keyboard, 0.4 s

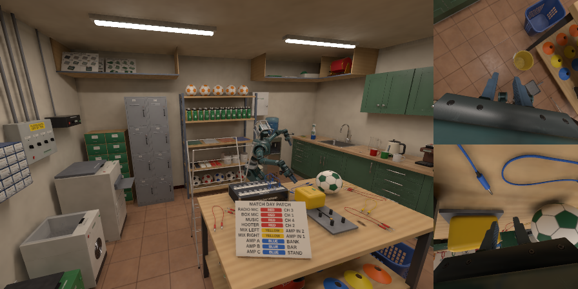R 732 749 1574, 54 70 -47, 67 -1 74, 32. L 1045 623 2500, 38 90 -21, -48 0 -88, 32. Base. Camera 862, 0 23 97, 100 1 0

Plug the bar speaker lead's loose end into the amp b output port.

R> a26 f22 s9
